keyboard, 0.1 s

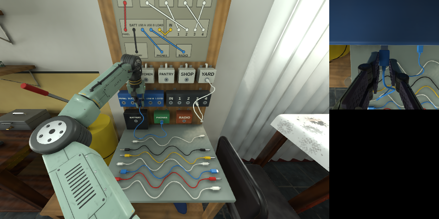R -147 328 580, 0 97 24, 100 0 0, 17. Base. Head 0 33. Camera 578, 0 54 84, 100 0 0

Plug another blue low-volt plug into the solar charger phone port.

> w2 x17
